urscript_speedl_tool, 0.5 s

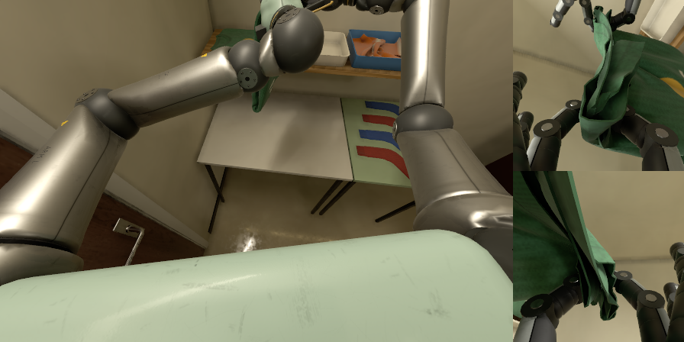R 106 156 698, -82 6 57, -6 -100 2, 1, tips 0 -11 146, 23 78 145, 0 7 148, -23 78 145. L 43 159 524, -6 13 99, 29 95 -11, 1, tips 0 13 145, 23 -78 145, 0 -7 148, -23 -78 145. Base. Head -6 59. Camera 1653, 0 86 51, 100 0 0

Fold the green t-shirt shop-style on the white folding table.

speedl(in_tool([0.004, 0.008, -0.061, 0.00, -0.06, 0.01]), a=5) # right
rq_move(255) # right
set_thumb([0.000, 0.000, 0.000]) # right
set_index([0.000, 0.000, 0.000]) # right
set_middle([0.000, 0.000, 0.000]) # right
set_ring([0.000, 0.000, 0.000]) # right
speedl(in_tool([0.040, 0.004, -0.039, -0.18, 0.14, -0.40]), a=5) # left
rq_move(255) # left
set_thumb([0.000, 0.000, 0.000]) # left
set_index([0.000, 0.000, 0.000]) # left
set_middle([0.000, 0.000, 0.000]) # left
set_ring([0.000, 0.000, 0.000]) # left
set_base([0.000, 0.000, 0.000])
set_head([0.00, 0.00])
